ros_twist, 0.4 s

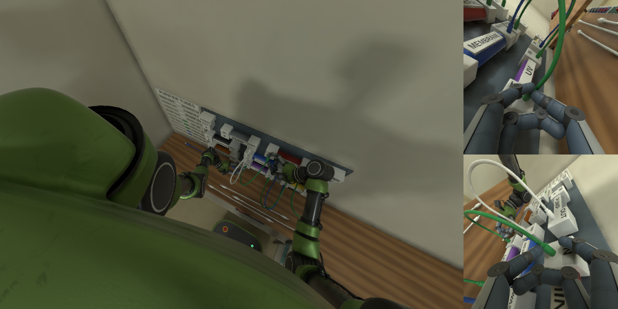R 480 38 1116, 31 85 -42, 59 17 79, 0, tips 0 -5 142, 12 35 145, -12 -22 98. L 477 172 875, 36 -92 -16, -52 -5 -85, 0, tips 0 -6 141, 12 -17 146, -12 19 99. Base. Camera 92 33 1795, 43 24 -87, 49 -87 0

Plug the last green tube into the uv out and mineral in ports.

right_twist: {linear: {x: 0.000, y: 0.000, z: 0.000}, angular: {x: 0.00, y: 0.00, z: 0.00}}
right_gripper: {position: 0.000}
right_thumb: {thumb_x: 0.000, thumb_y: 0.045, thumb_z: -0.027}
right_index: {index_x: 0.000, index_y: 0.000, index_z: 0.000}
right_middle: {middle_x: 0.000, middle_y: 0.000, middle_z: 0.000}
left_twist: {linear: {x: 0.000, y: 0.000, z: 0.000}, angular: {x: 0.00, y: 0.00, z: 0.00}}
left_gripper: {position: 0.000}
left_thumb: {thumb_x: 0.000, thumb_y: 0.000, thumb_z: 0.000}
left_index: {index_x: 0.000, index_y: 0.000, index_z: 0.000}
left_middle: {middle_x: 0.000, middle_y: 0.000, middle_z: 0.000}
cmd_vel: {linear: {x: 0.000, y: 0.000}, angular: {z: 0.000}}
